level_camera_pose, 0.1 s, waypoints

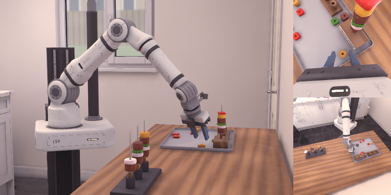R 226 374 1714, 32 87 38, 75 1 -66, 43. Base. Camera 432, 0 12 99, 100 0 0
R556593679532587538575501434043 B500500500

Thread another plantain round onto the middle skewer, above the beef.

R557601679532587537575501434038
